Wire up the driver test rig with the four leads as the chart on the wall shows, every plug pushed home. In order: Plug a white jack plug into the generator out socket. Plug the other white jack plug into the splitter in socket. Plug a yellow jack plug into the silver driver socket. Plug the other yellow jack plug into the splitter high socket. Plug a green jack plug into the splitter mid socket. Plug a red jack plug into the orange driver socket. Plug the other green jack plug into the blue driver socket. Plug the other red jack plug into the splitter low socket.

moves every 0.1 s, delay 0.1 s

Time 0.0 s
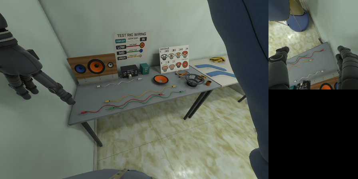C543 R419560310500600500402500522152t500408677i515590678m485590678e527461325 E512542

R500499499
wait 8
R501500499t500501500i500499500m500499500
R505502501t500509500i500491500m500491500e506497499
R510504503t500512500i500488500m500488500e512493497
R520508507501500500500t500511499i500489499m500489499e521486492
R530513512t500508499i500490499m500490499e529482490
R538516516501500500500t500507500i500489500m500489500e536490498
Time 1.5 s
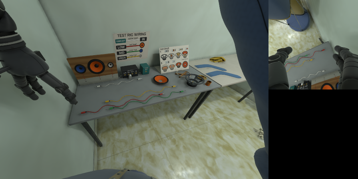C543 R427564313501600501402501522131t500422676i515576678m485576678e535456321 E512542

R542519518t500506500i500488500m500488500e539503509
R544521519501500500500t500506500i500488500m500488500
R544521519t500507500i500488500m500488500
R543520519502501499500t500508500i500488500m500488500
R542520518t500508500i500488500m500488500e537509508
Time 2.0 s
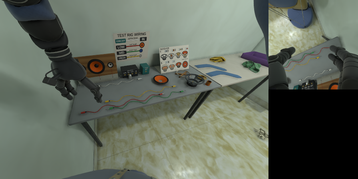C543 R447574323500600502402500522106t500431677i515559678m485559678e555460327 E512542

R543520518t500509500i500488499m500488499e538509506
R543521519501500499500t500509500i500488493m500488493e539510506
R543521519502500499500t500510500i500488488m500488488
R542521519t500510500i500487484m500487484
R542520519502500499500t500510498i500489488m500489488
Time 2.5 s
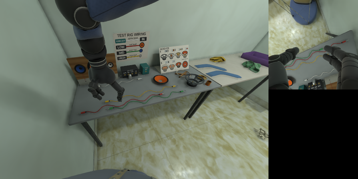C543 R471586333501600504403500522072t500445677i515539669m485539669e576466330 E512542

R542520519t500512491i500497494m500497494e537512501
R542520519502500499500t500512486i500498498m500498498e537512500
R542520519t500512485i500499500m500499500e537514499
R542520519t500510492i500498499m500498499e537515499
R542521519502501499500t500507502i500493498m500493498e536516498
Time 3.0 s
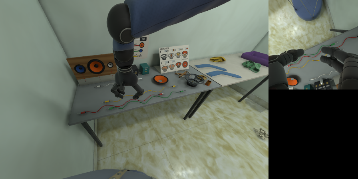C543 R494598344502600506403500522045t500464662i515532660m485532660e596473330 E512542

R538518517t500497503i500499500m500499500e532514497
R532515514t500499497
R522510510501500499500t500500495
R513507506t500500497
R505502502t500506497i500495498m500495498
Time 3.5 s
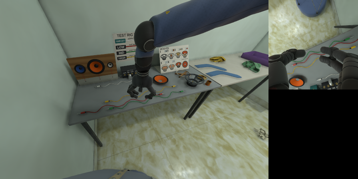C543 R511606351502600507403500523041t500467659i515530660m485530660e608479329 E512542

Rt500501499i500501500m500501500
hold
Ri500503501m500503501
hold
hold
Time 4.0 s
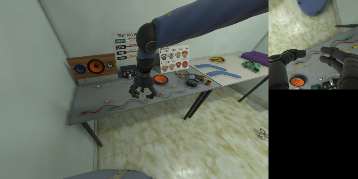C543 R512607352503600508403501523040t500468658i515530660m485530660e609479329 E512542

R498498499
R497498499
hold
hold
hold
B501500503
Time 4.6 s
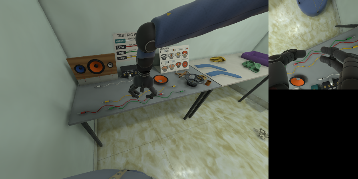C543 R512607352503600508403501523040t500468658i515530660m485530660e608479329 E512542

B503499511
B506498523
B509496536
B512495548
B515495557
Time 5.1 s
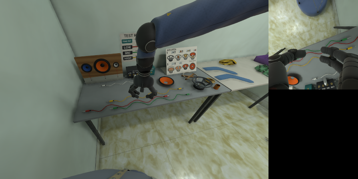C543 R512607352502600508403501523040t500468658i515530660m485530660e608479329 E512542

B517494565
B519494572
B520494576
B521493578
B521493578
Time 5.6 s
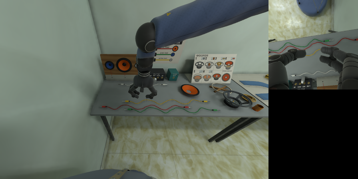C543 R512607352503600508403501523040t500468658i515530660m485530660e611479324 E512542

B520494576
B519494571
B517494564
B514495555
B512496545
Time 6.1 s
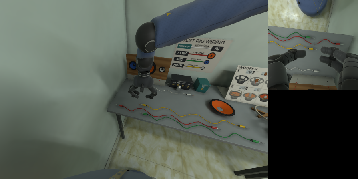C543 R512607351503600508403501523040t500468658i515530660m485530660e608478328 E512542

B509497533
B505498520
hold
hold
hold
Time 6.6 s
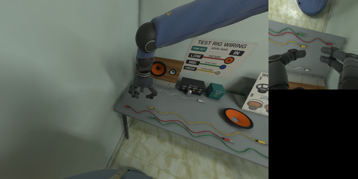C543 R512606351503600508403501523040t500468658i515530660m485530660e608478328 E512542

hold
hold
R499497500
R499492499e502495500
R499485499e502488501
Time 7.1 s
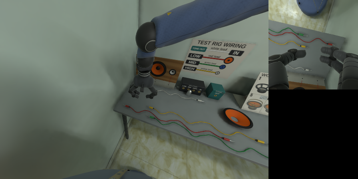C543 R512606352503600508403501523040t500468658i515530660m485530660e608478328 E512542

R498479499e501482501
R498475499e502479499
R499474499e503479498
R499476499e503480499
R499478499e502481501
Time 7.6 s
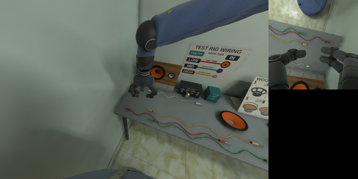C543 R512605352503600508403501523040t500468658i515530660m485530660e609479328 E512542

R499477499e502480501
R498475499e502479500
R498478499e502481500
R499480499e502482501
R499479499e502481501
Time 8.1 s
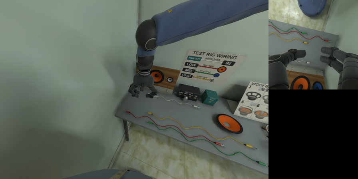C543 R512605352503600508403501523040t500468658i515530660m485530660e608478328 E512542

R499476499e502480500
R498478499e502481501
R498479499e502481501
R499481499e501482502
R499486499e501486503
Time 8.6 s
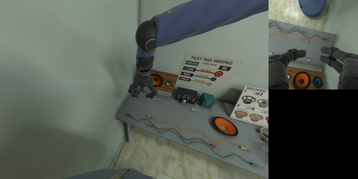C543 R512606352503600508403501523040t500468658i515530660m485530660e608478328 E512542

R499493499
hold
hold
hold
R498498499
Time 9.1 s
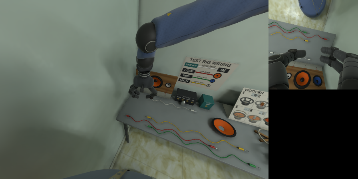C543 R512607352503600508403501523040t500468658i515530660m485530660e608479328 E512542

E499500
E486502
E458506
E425511
E397516
E386517
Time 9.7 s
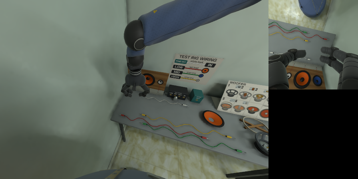C544 R488606352501600508400501504040t500468658i515530660m485530660e587478348 E501544

E395516
E423511
hold
hold
hold
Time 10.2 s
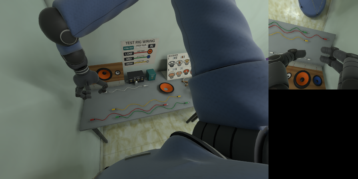C548 R437605337497600508408501461040t500468658i515530660m485530660e528477376 E476548

hold
hold
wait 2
R502502503
R506505510
R513511519
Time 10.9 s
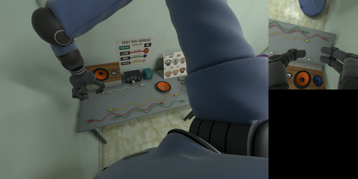C548 R438607340497600508409501460040t500468658i515530660m485530660e529478378 E475548

R518517527
R523522535e532519515
R526524540e535520514
R526524542e537522514
R526525542e537524513
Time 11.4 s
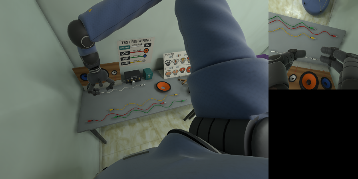C548 R449618358497600507409500459040t500468658i515530660m485530660e545488384 E475548

R526525542e536523511
R527525541e536523509
R527525542e535523508
R527525542501501500500e532521506
R527524542
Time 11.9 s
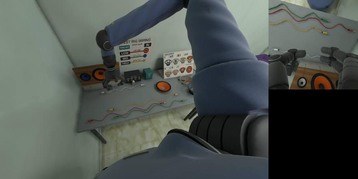C548 R465634383497600507408500460040t500468658i515530660m485530660e563499389 E475548

R527524542
R527525542500500500500
R527525542e525520502
R527524543e522518501
R526524542e525528503
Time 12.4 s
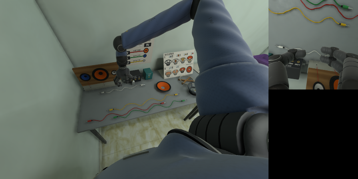C548 R478646404497600506408500460040t500468658i515530660m485530660e576510390 E475548

R527525542e527537504
R528525542
R526524542
R522523540
R518521538
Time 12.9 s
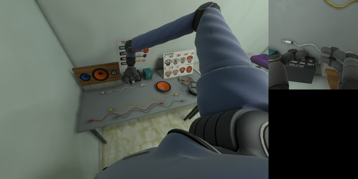C548 R493662429497600505408500460040t500468658i515530660m485530660e586524391 E475548

R514518535e505526503
R509515529e503524503
R505511523e498516503
R502506516
R500503509
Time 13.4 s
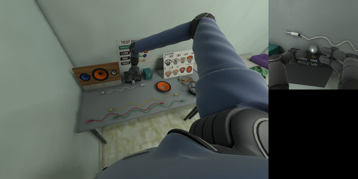C548 R498669442497600506408500460040t500468658i515530660m485530660e586532392 E475548

R499501503
hold
R500498499
hold
hold
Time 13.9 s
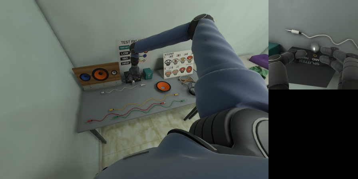C548 R498669443497600506408500460040t500468658i515530660m485530660e586533392 E475548

hold
hold
R499498499
R498498499
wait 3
R499501499
R498505499
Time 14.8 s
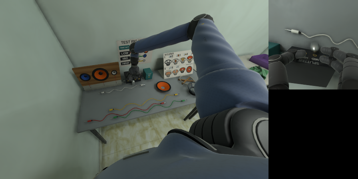C548 R497669443497600506408500460040t500468658i515530660m485530660e586533392 E475548

R497510498500501500500
R497513498
R499514498
R500513499
R500510499
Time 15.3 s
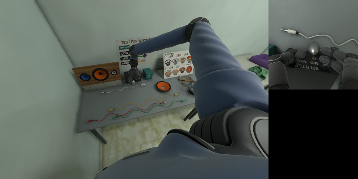C548 R497676443498600506408500461040t500468658i515530660m485530660e584538393 E475548

R499507498
R499503498
hold
hold
R500498499t500506500i500496500m500496500
Rt500507500i500495500m500495500
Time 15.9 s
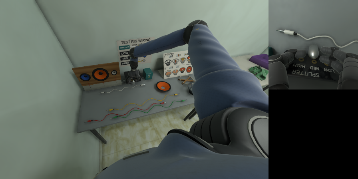C548 R496679443497600506408500461040t500468658i515530660m485530660e583539394 E475548

hold
Ri500495500m500495500
Ri500495500m500495500
Rt500502500i500495500m500495500
Rt500502500i500495500m500495500
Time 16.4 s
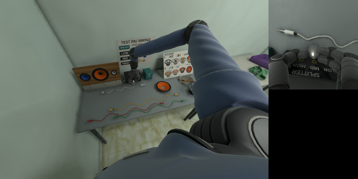C548 R496679443497600506408500461026t500475658i515523660m485523660e583539394 E475548

Rt500503500i500495500m500501500
Rt500498500i500495500m500501500
Rt500498500i500495500
Rt500501500i500500499m500499500
Rt500504499i500499499m500497499
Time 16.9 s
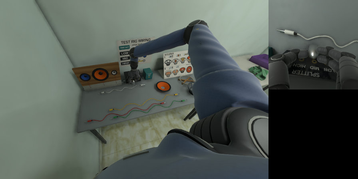C548 R497679443497600506408500461023t500474659i515517660m485523660e583539394 E475548

hold
hold
R500496499i500498499m500497499
R500494498t500503499
R500491498t500504499i500497499m500496499
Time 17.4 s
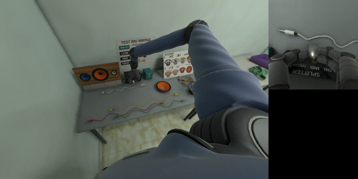C548 R497678443497600506408500461021t500476659i515517660m485522660e584539393 E475548

R500490497
R500491497
R499493497t500504498m500496498e499497500
R499495498i500497499m500495498e496499501
Rt500505498i500496499e496500501
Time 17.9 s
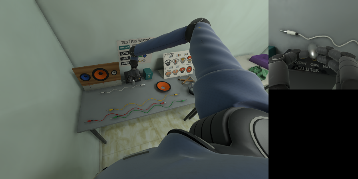C548 R497675442497600506408500461020t500477659i515517660m485522661e584537393 E475548

Ri500496498m500495497
Ri500495498m500494497
hold
Rt500506497
R500497499
R500492499
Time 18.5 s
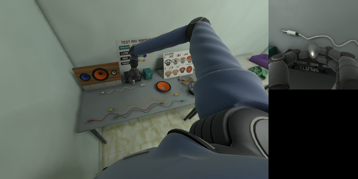C548 R497675442497600506408500461020t500477659i515517660m485522661e584536393 E475548

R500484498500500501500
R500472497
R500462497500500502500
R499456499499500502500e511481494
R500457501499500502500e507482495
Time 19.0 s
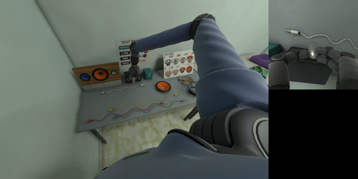C548 R497663442495600506408498461020t500477659i515517660m485522661e590529390 E475548

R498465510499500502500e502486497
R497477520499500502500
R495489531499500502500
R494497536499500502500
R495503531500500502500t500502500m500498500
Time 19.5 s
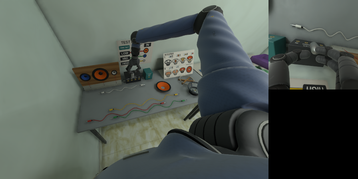C548 R495650453491599504408493461011t500482656i515513658m485517658e587526391 E475548

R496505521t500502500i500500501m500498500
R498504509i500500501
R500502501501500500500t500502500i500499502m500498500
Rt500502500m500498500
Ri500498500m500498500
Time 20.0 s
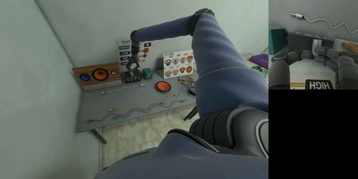C548 R494652460489599504408492461006t500484657i515511658m485514658e584528392 E475548

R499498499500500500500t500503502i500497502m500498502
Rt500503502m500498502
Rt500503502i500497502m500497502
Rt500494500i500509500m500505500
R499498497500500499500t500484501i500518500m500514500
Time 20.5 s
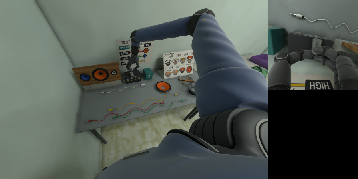C548 R494652460489599504408491461000t500488659i515507660m485511660e584528392 E475548

R499498497499501498500t500477500i500520499m500521500
R497498497498501497500t500483500i500519500m500518500
R496499497498501497500
R495499496498501496500
R497499496498501496500
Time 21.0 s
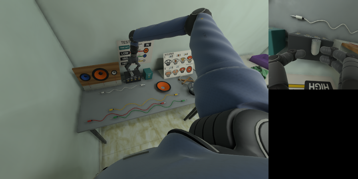C548 R493653459494600501407495463046t500465658i515533660m485534660e578527393 E475548

R496498496498501496500
R497498496497501496500
R496498497497501497500
R496499496498501497500
R497499497499501497500
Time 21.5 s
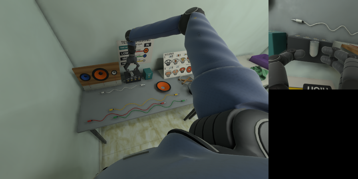C548 R492653458500600497407499464047t500464659i515534660m485534660e571527395 E475548

R498499497499500498500
R499501498499500499500
R500503498
R500506499
R499508499
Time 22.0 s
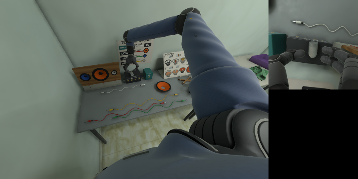C548 R491654458502600495406500465047t500464659i515534660m485534660e568528395 E475548

R499510498
R500510498
R500510499
R500508499
R499506499
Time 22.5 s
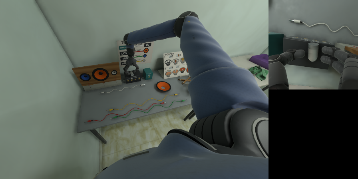C548 R491661458502600495406500465047t500464659i515534660m485534660e567532396 E475548

R499504499
R500502498
hold
hold
R499498499
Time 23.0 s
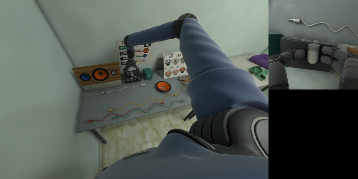C548 R491662458502600495406500465047t500464659i515534660m485534660e568533396 E475548

hold
Rt500504500i500495500m500495500
Rt500511500i500488500m500488500
Rm500488500
Rt500505500i500495500m500495500
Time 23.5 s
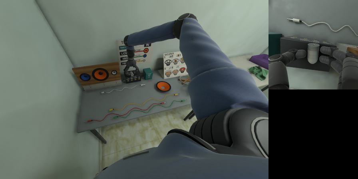C548 R491662458502600495406500465030t500473659i515525660m485525660e567533396 E475548

Rt500497500
Rt500500498i500498498m500499499
Rt500503497i500495498m500496498
Rt500506497i500494498m500495498
hold
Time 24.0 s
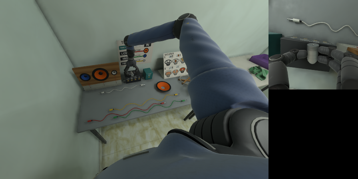C548 R491662458502600495406500465028t500473657i515523659m485523659e567533396 E475548

Rt500507498i500494498m500495498
hold
Ri500494498m500495499
Ri500493498
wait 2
R501499498
hold
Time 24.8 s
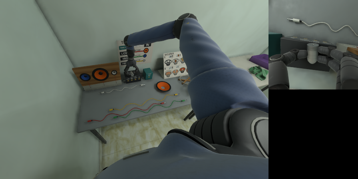C548 R492662458502600495406500465027t500473658i515522660m485522660e568533396 E475548

R501499498
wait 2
R500498499
R500496499501500500500
R500493499502500500500e501496499
R499488499505500502500
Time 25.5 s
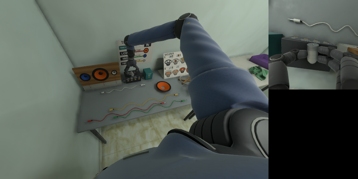C548 R492661458501600496406500465027t500473658i515522660m485522660e569531396 E475548

R499485499509500503500
R500486499513500505500
R501490498515500506500
R500492499517500507500
R499493499518500507500
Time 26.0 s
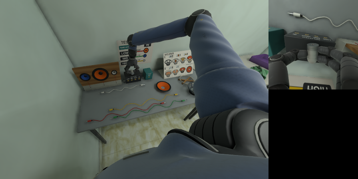C548 R492656459493598520406500465027t500473658i515522660m485522660e585529392 E475548

R499494499519500507500e533505491
R499495498519500508500e533506490
R499495498519500508500e532510490
R500496498518500507500
R500497498518500507500
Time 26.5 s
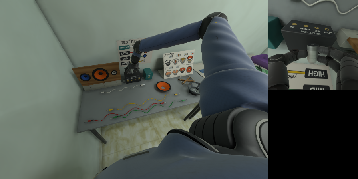C548 R491654460481583553406501465027t500473658i515522660m485522660e601532387 E475548

R500499498519500508500
R500500498519500508500
R500500498519500508500e531537488
R500500499519499507500e531542488
R502501499518500507500e527542486
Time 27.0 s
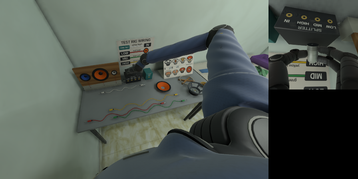C548 R490654460473561574406500465027t500473658i515522660m485522660e614546382 E475548

R500501499517500507500e522540488
R501501499516499506500e515540490
R500500499515499506500e509536492
R501501499515500506500e502536495
R500501499515500506500e497538497
